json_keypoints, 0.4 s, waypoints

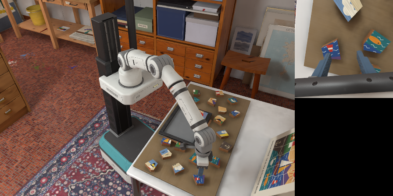R 748 -163 76, 0 0 -100, -66 75 0, 56. Base. Camera 1089 -761 1078, -58 50 -65, 68 73 -4
{"arm": {"points": [748.6, -163.2, 196.2, 773.1, -191.9, 76.1, 723.0, -134.2, 76.4]}, "base": [0.0, 0.0, 0.000]}

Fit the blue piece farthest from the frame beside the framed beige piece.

{"arm": {"points": [770.9, -188.9, 189.1, 797.4, -217.2, 69.3, 745.3, -161.3, 69.0]}}
